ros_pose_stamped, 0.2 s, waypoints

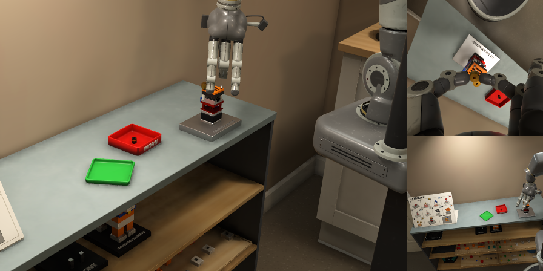R 430 206 158, 2 0 -100, -71 70 -2, 15, tips 0 -22 158, 30 111 168, 0 17 161, -30 103 173. Camera -645 1317 757, 64 -63 -45, -68 -73 6
pose: {position: {x: 0.4298, y: 0.2059, z: 0.1584}, orientation: {x: -0.387, y: 0.922, z: -0.005, w: 0.010}}
gripper: {position: 0.0151}
thumb: {thumb_x: 0.0000, thumb_y: -0.0216, thumb_z: 0.1579}
index: {index_x: 0.0303, index_y: 0.1108, index_z: 0.1684}
middle: {middle_x: 0.0000, middle_y: 0.0168, middle_z: 0.1605}
ring: {ring_x: -0.0303, ring_y: 0.1029, ring_z: 0.1726}

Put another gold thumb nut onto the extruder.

pose: {position: {x: 0.4301, y: 0.2053, z: 0.1453}, orientation: {x: -0.387, y: 0.922, z: -0.007, w: 0.009}}
gripper: {position: 0.0004}
thumb: {thumb_x: 0.0000, thumb_y: -0.0190, thumb_z: 0.1568}
index: {index_x: 0.0303, index_y: 0.1129, index_z: 0.1673}
middle: {middle_x: 0.0000, middle_y: 0.0121, middle_z: 0.1589}
ring: {ring_x: -0.0303, ring_y: 0.1025, ring_z: 0.1727}
